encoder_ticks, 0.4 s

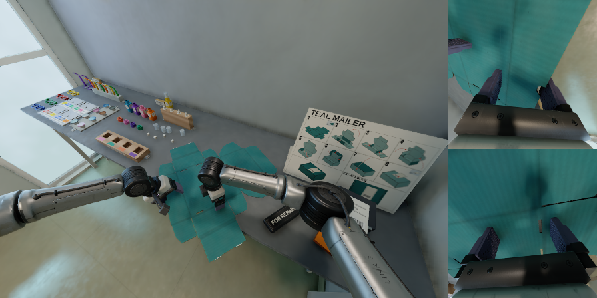R joints 74 9 -86 83 74 -89 137, 520 40 775, 0 0 -100, -89 -45 0, 94. L joints 92 52 -113 107 89 -44 -100, 520 210 784, 19 -38 -90, -41 81 -43, 70. Torso joints 207. Head 0 47. Camera 239 0 1356, 68 0 -73, 0 -100 0
2887,2154,1065,2998,2888,1035,3608,94,3090,2637,764,3268,3062,1546,915,70,207,2047,2583

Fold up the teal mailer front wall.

2879,2154,1059,2997,2881,1043,3607,94,3127,2587,793,3207,3122,1465,893,70,206,2049,2583
